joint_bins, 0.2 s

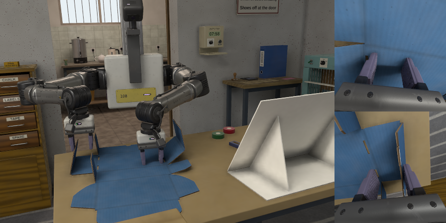R joints 90 37 -87 82 90 -93 44, 609 -224 75, 0 0 -100, 2 -100 0, 50. L joints 91 5 -102 55 98 -81 51, 651 15 15, 0 0 -100, 3 -100 0, 51. Torso joints 175. Base. Camera 1623 -73 431, -96 15 -24, 16 99 -3

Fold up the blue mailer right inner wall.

125 120 126 128 126 132 135 136 128 128 128 128 128 128 128 137 128 128 128 128
